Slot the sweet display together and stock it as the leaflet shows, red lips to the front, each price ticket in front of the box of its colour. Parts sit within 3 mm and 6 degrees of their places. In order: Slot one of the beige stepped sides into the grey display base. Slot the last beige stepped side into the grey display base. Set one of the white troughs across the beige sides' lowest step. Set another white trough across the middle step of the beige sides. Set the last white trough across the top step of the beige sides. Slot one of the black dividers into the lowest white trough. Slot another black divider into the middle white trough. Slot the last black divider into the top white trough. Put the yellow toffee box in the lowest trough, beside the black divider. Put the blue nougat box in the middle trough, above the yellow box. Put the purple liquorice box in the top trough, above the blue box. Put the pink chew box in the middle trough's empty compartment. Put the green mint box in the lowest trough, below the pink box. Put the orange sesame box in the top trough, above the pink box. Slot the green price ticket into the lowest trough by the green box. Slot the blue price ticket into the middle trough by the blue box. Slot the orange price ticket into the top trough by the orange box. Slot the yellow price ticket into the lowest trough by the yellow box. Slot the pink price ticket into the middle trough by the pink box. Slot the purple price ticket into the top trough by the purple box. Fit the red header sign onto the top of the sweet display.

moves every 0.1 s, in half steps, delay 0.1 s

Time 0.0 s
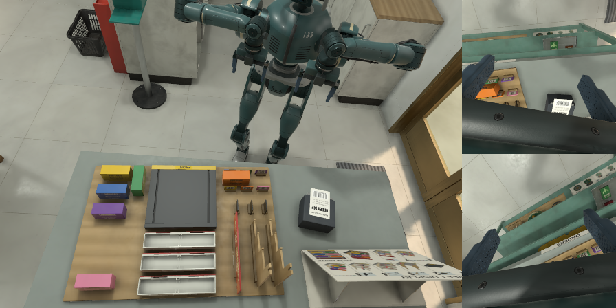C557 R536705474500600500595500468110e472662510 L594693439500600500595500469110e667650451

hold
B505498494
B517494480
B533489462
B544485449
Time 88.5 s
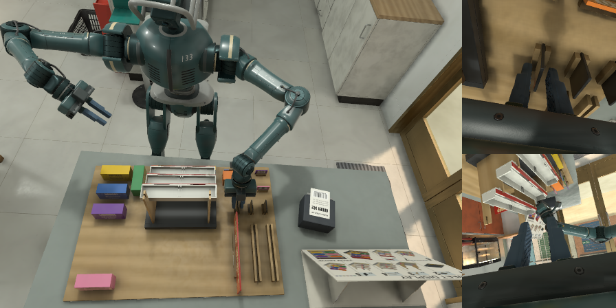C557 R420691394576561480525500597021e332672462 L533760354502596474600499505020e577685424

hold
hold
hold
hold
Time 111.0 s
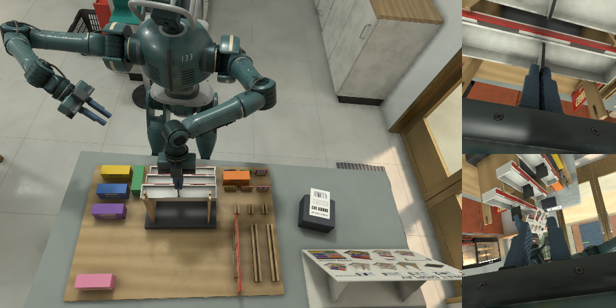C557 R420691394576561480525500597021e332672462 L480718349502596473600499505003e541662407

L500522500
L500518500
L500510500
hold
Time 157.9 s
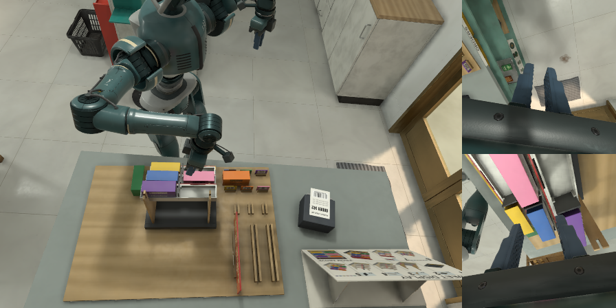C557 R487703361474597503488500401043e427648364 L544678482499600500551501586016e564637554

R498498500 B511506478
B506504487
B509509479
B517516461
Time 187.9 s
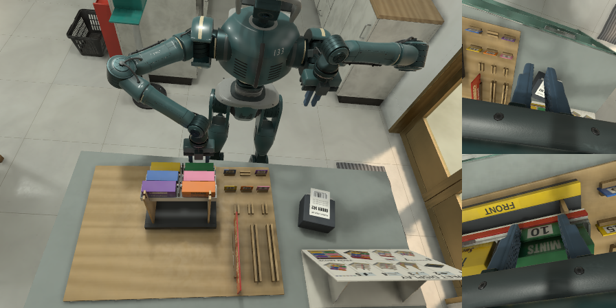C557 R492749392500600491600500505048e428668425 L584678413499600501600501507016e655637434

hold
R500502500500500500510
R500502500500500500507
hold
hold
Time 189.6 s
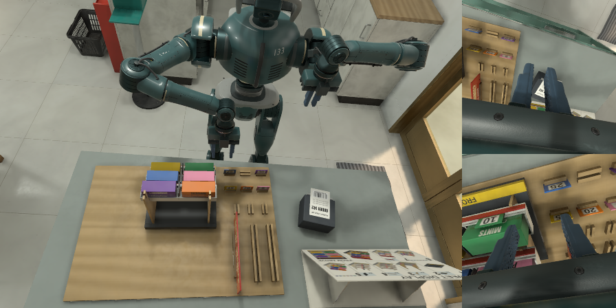C557 R516736394500598479600501505055e444661413 L584678413499600501600501507016e655637434

R527578502496500499500
R514566500
R508552503
R504530501498500500500
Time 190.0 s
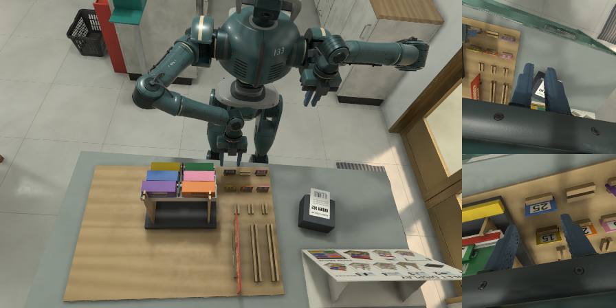C557 R523752394501597475600500505055e453671407 L584678413499600501600500507016e655637434

R502512500
hold
hold
R500508500
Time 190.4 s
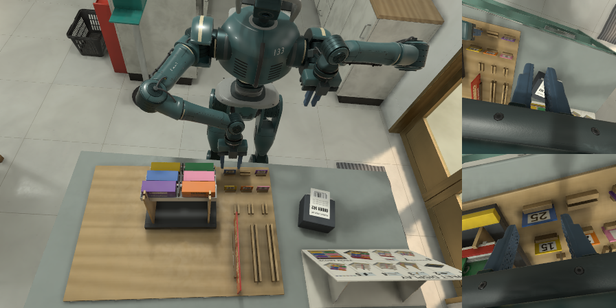C557 R523756394501597474600501505055e455673406 L584678413499600501600501507016e655637434

R500518500
R500528500
R500532500500498498500
R498526500
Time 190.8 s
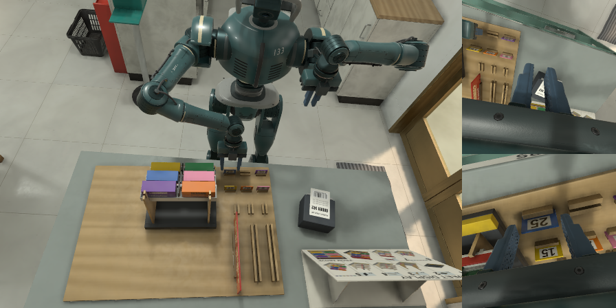C557 R524760394501597474600500505055e455676406 L584678413499600501600501507016e655637434

R498514500
R500506500
hold
hold
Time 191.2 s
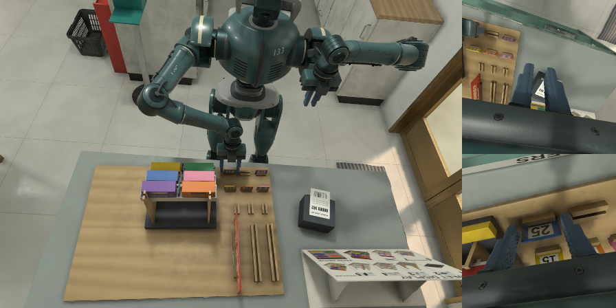C557 R523763394502597474600500506055e455678406 L584678413499600501600501507016e655637434

R500500500500500500460
R500500500500500500460
R500500500500500500460
R500500500500500500490
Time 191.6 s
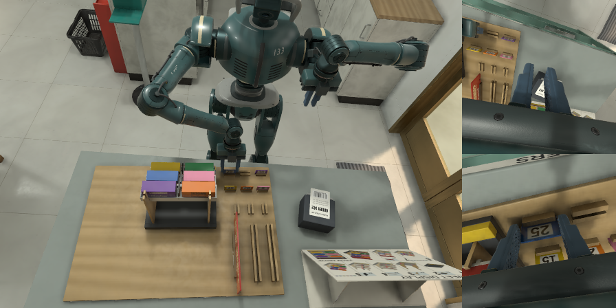C557 R523763394502597474600500506049e455678406 L584678413499600501600501507016e655637434

R500500500500500500490
R500500500500500500490
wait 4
R500482500
R500464500
R498440498e492456503 Le500500500
R493424497
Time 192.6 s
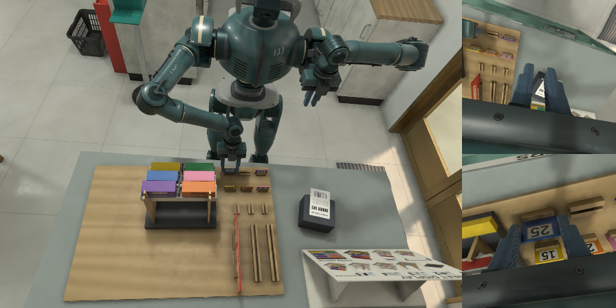C557 R523759394502597474600500506048e454676407 L584678413499600501600501507016e655637434

R485408494
R477400493
R468398488500502502500
R458406486
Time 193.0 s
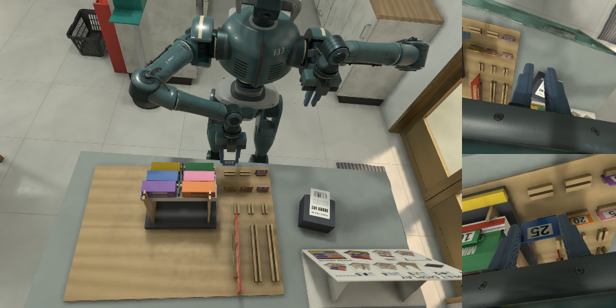C557 R520741393502596474600500506048e449664410 L584678413499600501600501507016e655637434

R434430479
R411452470
R398468466
R396474465e428502573
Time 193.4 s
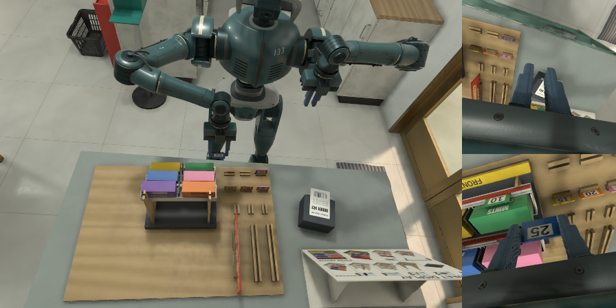C557 R507725389501597474600500505048e436657420 L584678413499600501600501507016e655637434

R396476467500502500500e440504571
R396476467
R396478467
R396482465
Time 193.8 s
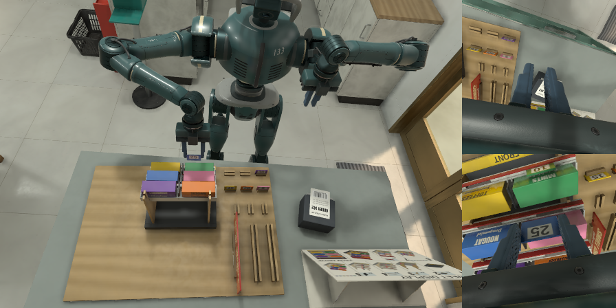C557 R486720383502597474600499505048e422658436 L584678413499600501600501507016e655637434

R402496468
R413516472
R445542484
R479560493
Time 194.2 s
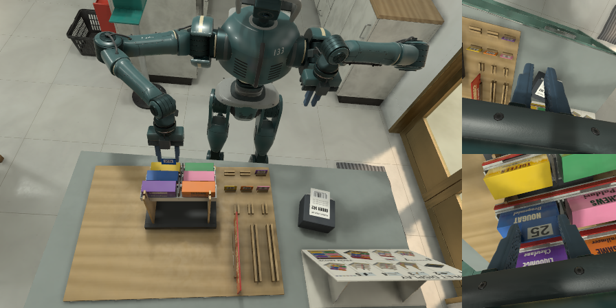C557 R466719376502597475600499505048e416663446 L584678413499600501600501507016e655637434

R500558500e503506493
R502542500e501502496
R500520500
hold
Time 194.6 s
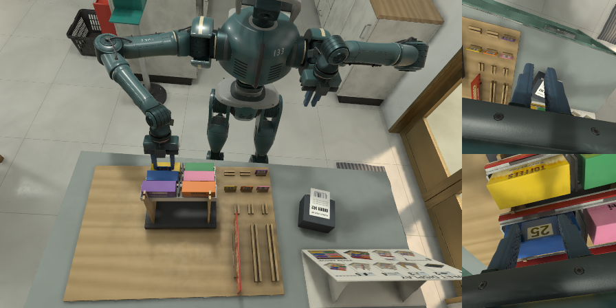C557 R463730375502597474600500505048e415665446 L584678413499600501600501507016e655637434

hold
hold
R502502498
R501504496498502500500
R499506496
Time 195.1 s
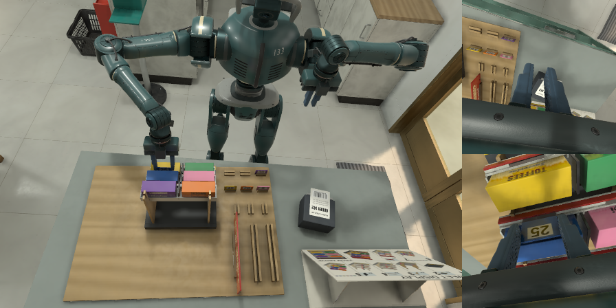C557 R463731375502597474600499505048e415665446 L584678413499600501600501507016e655637434

R500508498
R500510498
R500510498
R500512500
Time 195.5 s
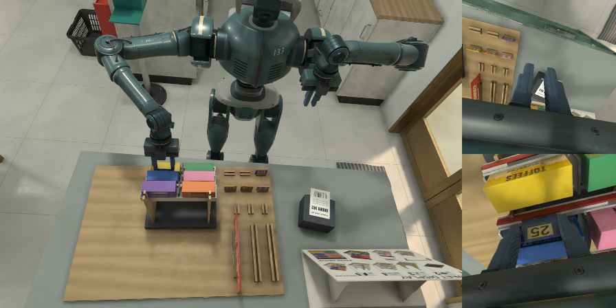C557 R463733374501596473600500504048e415666445 L584678413499600501600501507016e655637434

R500514500
R500516500
R500516500
hold
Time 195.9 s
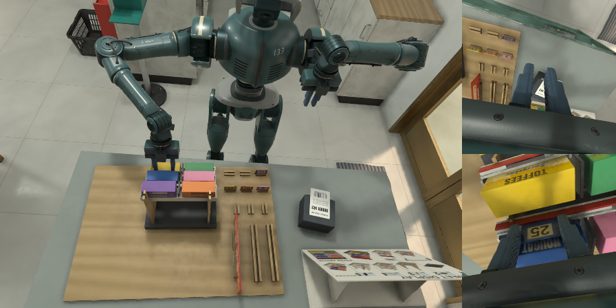C557 R463736374501596473600500504048e416667445 L584678413499600501600501507016e655637434

hold
hold
hold
R500502500500500500510
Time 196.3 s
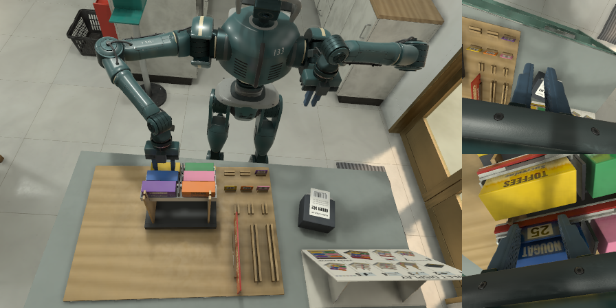C557 R463737374501596473600500504048e416667445 L584678413499600501600501507016e655637434

R500502500500500500507
hold
R500500500
R500498500
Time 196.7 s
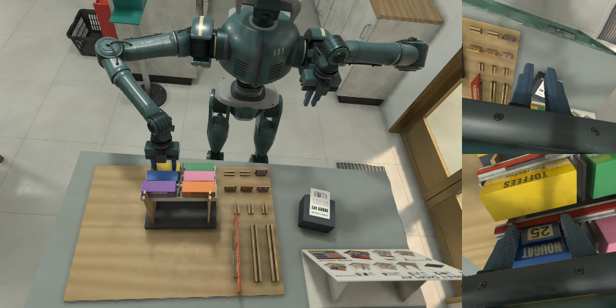C557 R463737374501596473600499504055e416667445 L584678413499600501600501507016e655637434

R500478500
R500452500
R504428499
R512416500
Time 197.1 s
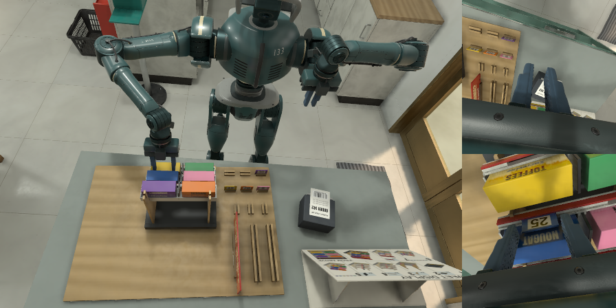C557 R463730374502596473600499504055e415666445 L584678413499600501600501507016e655637434

R547430501
R585458502e529468451
R607484503e545464433
R613498502502498500500
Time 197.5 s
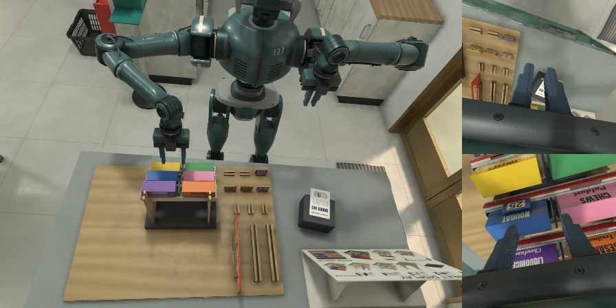C557 R475718375501596473600500504055e418661441 L584678413499600501600500507016e655637434

R614506504
R614508504
R614510504
R612516504e583490431
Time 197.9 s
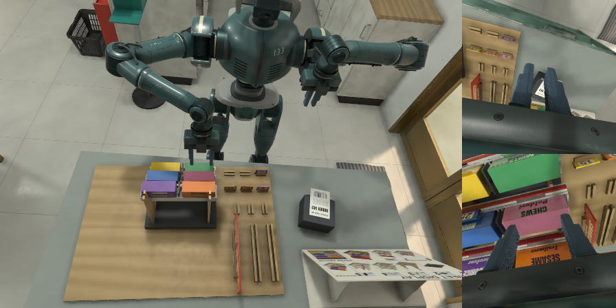C557 R499719375501597474600500504055e431656426 L584678413500600501600500507016e655637434

R606526505e584492439
R598540504500498500500e585508443
R583562504e576526451
R571580502
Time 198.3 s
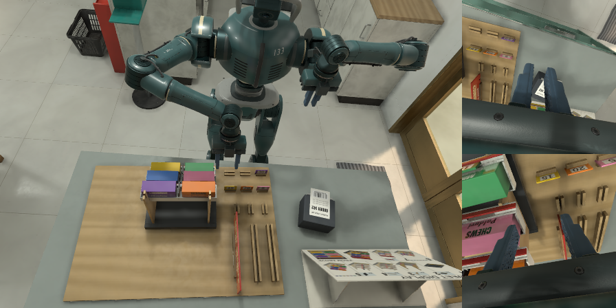C557 R520726376501597474600501505055e448655412 L584678413499600501600500507016e655637434

R561592503
R559590502
R553582502
R547570501
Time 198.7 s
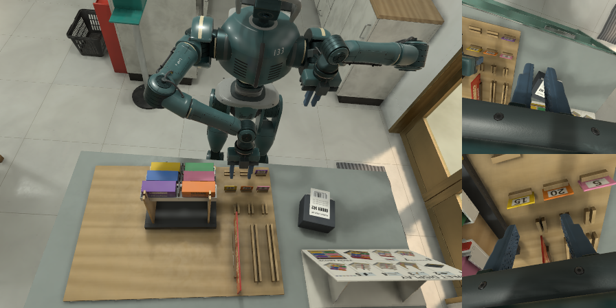C557 R533744376501597474600501505055e463665404 L584678413499600501600500507016e655637434

R537556503
R527542502
R514524500
hold
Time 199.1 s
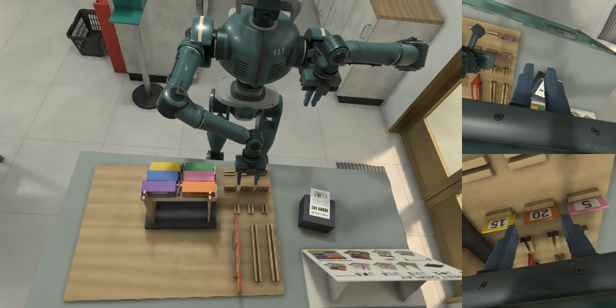C557 R540755376501597474600501505055e472673401 L584678413499600501600501507016e655637434

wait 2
R500500500
hold
R500508500
R502516500500498500500
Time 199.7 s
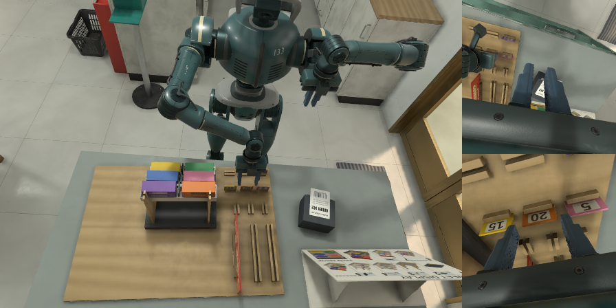C557 R541756376501597474600500505055e473674401 L584678413499600501600501507016e655637434

R502526500
R500532500
R498528500
R500516500
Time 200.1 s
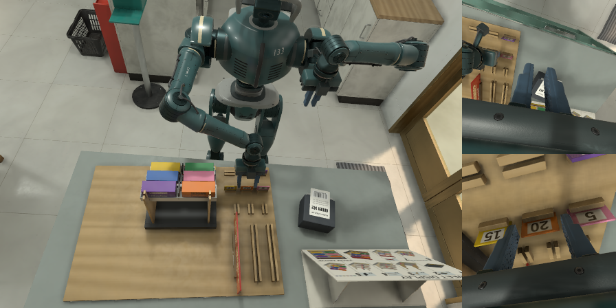C557 R541762376501597474600501506055e474677401 L584678413499600501600501507016e655637434

hold
hold
R500500500500500500460
R500500500500500500460
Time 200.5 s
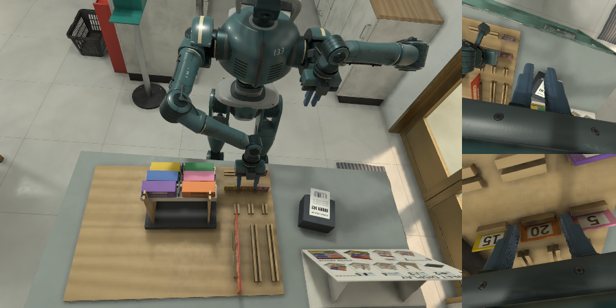C557 R541763376501597474600500506055e474678401 L584678413499600501600501507016e655637434

R500500500500500500460
R500500500500500500490
R500500500500500500490
R500500500500500500490
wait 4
R500484500
R500464500
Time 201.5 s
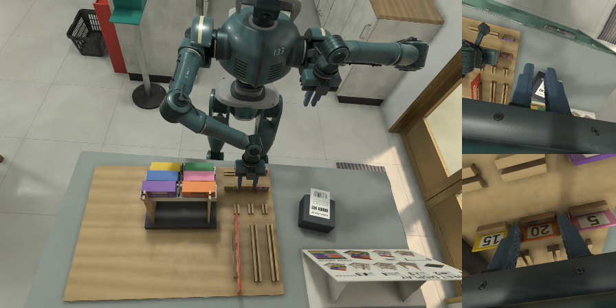C557 R541763376501597474600500506048e474678401 L584678413499600501600501507016e655637434

R493442497
R485426494
R468414488
R453408485
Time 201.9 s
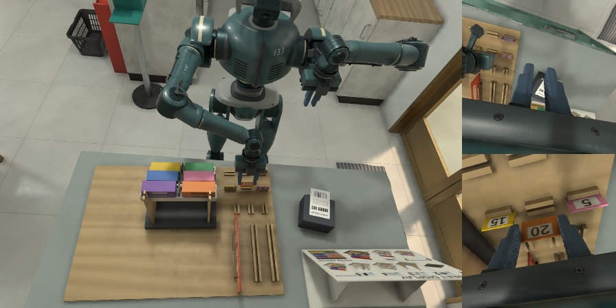C557 R539752376501596474600500506048e471671402 L584678413499600501600501507016e655637434

R445406480
R440408476e445448526
R436410477e446452530
R434412477e444456534
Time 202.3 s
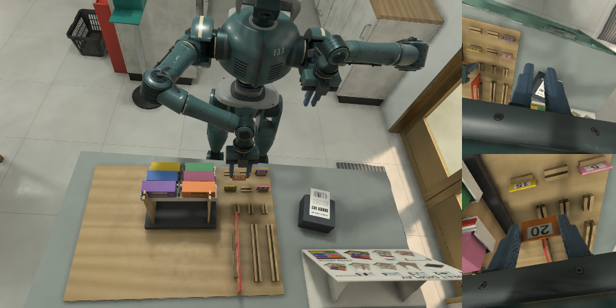C557 R528732372502596474600500506048e459660406 L584678413499600501600501507016e655637434

R432416476
R427422472
R419434469
R411444468
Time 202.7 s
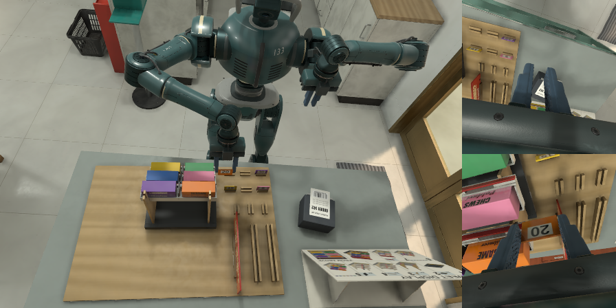C557 R514715367502596474600500506048e447653414 L584678413499600501600501507016e655637434

R411466468
R417492472
R449530481
R481556493
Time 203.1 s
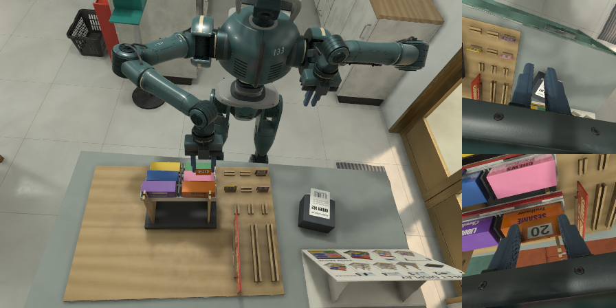C557 R496707361502597474600500506048e437653421 L584678413499600501600501507016e655637434

R498558498e499516496
R500542500
R502522502
hold
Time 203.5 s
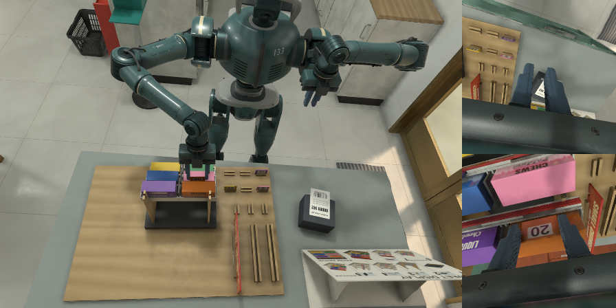C557 R493717360501597474600500506048e435656421 L584678413499600501600501507016e655637434

hold
hold
R500502498498502500500
R499504496498504500500
R499506496
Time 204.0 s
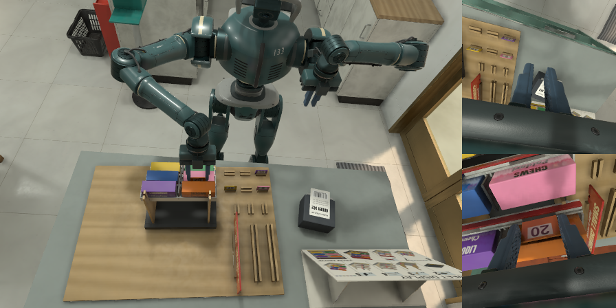C557 R494718360501596474600500506048e435657421 L584678413499600501600501507016e655637434

R502506498
R502508498
R500510498
R500512498
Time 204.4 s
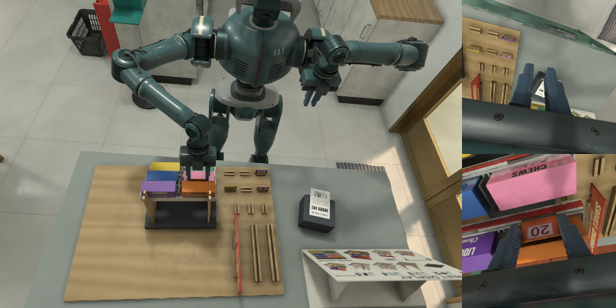C557 R494720359501596473600500504048e436658420 L584678413499600501600501507016e655637434

R500516500
R500516500
R500516502
hold
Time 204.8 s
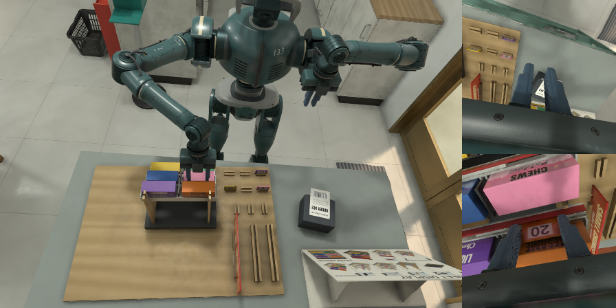C557 R494723359501596473600500504048e436659420 L584678413499600501600501507016e655637434

R500504500
hold
hold
R500502500500500500510
R500500500500500500507
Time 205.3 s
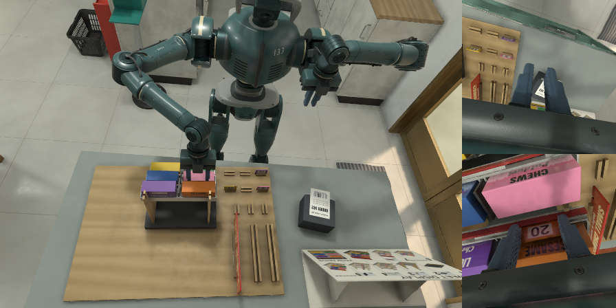C557 R494724359501596473600500504048e436659420 L584678413499600501600501507016e655637434

hold
R500500500
R500496500
R500478500
R500456500
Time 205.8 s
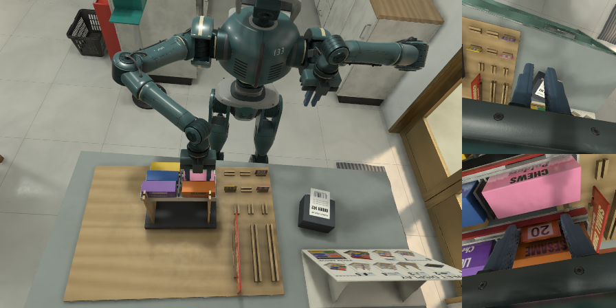C557 R494724359501596473600500504055e436659420 L584678413499600501600501507016e655637434

R500432500
R507424503
R533446517506500499500
R563482533512500500500e537478476
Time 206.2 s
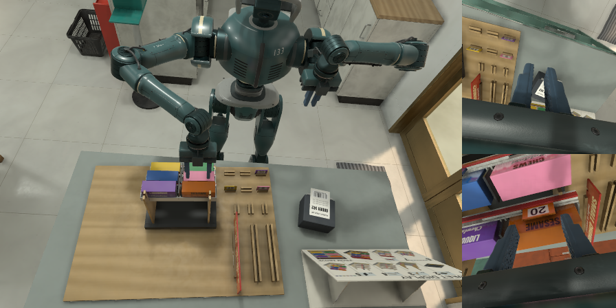C557 R494712360501596473600500504055e436655421 L584678413499600501600501507016e655637434

R579520541514500502500e548488467
R581546543514498502500
R577564543514498500500
R568570539512500500500
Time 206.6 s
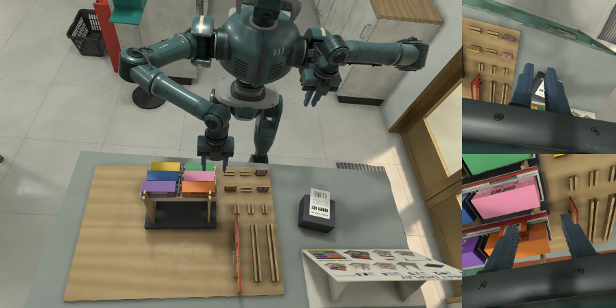C557 R509713367500598482600501505055e445653415 L584678413499600501600501507016e655637434

R553582531510500501500
R540592523
R526596514504498499500
R518596510e520540485
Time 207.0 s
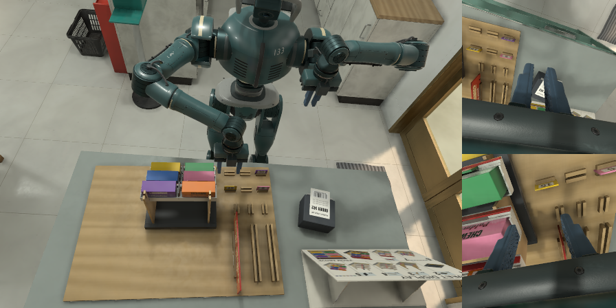C557 R521730374500599489600501505055e454660408 L584678413499600501600501507016e655637434

R511586506502500498500
R509572505
R507556505502500500500
R507542505
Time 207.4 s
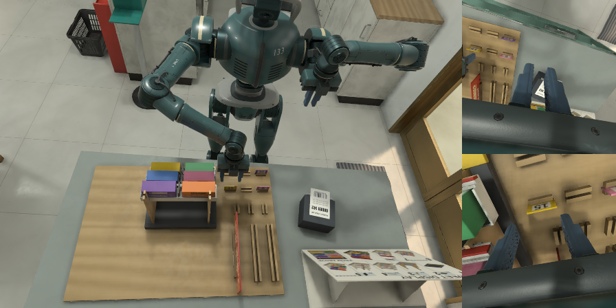C557 R523748375500600491600500505055e458668405 L584678413499600501600501507016e655637434

R504524501
hold
hold
hold
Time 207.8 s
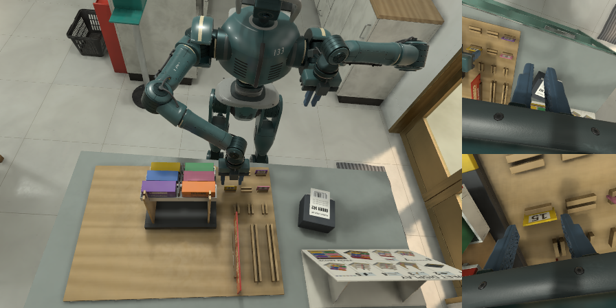C557 R524754376500600491600500506055e460672405 L584678413499600501600501507016e655637434

R500508500
R500518500
R500532500
R500540500
R500534500
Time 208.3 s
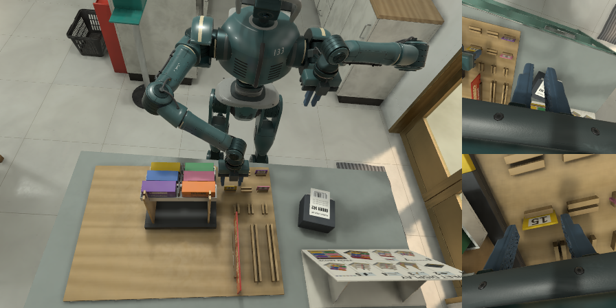C557 R524758376500600491600500506055e460674404 L584678413499600501600501507016e655637434

R500522500
hold
hold
hold
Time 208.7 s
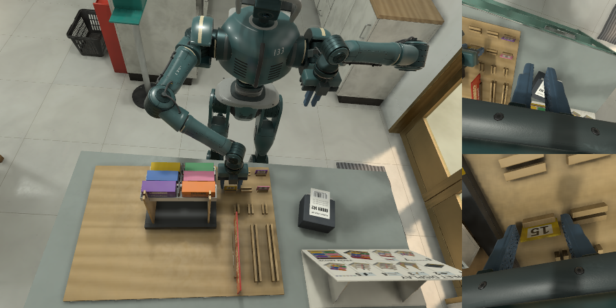C557 R524763376500600491600500506055e461677404 L584678413499600501600501507016e655637434

R500500500502500500460
R500500500502500500460
R500500500500500500460
R500500500500500500490
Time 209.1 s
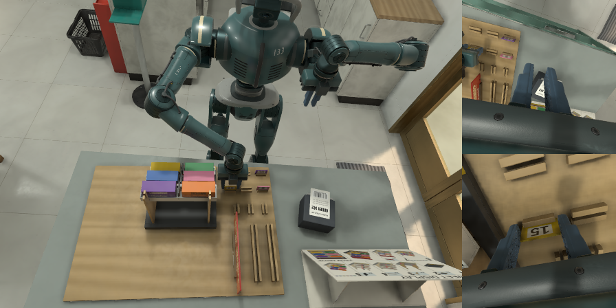C557 R524763376500600492600500506049e461677404 L584678413499600501600501507016e655637434

R500500500500500500490
R500500500500500500490
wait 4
R500482500
R500462500
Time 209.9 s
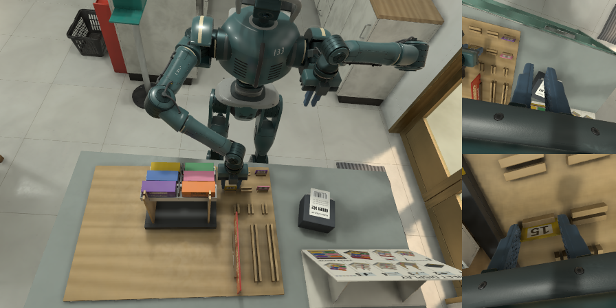C557 R524763376500600492600500506048e461677404 L584678413499600501600501507016e655637434

R498438498
R494420501
R490402501
R486392504
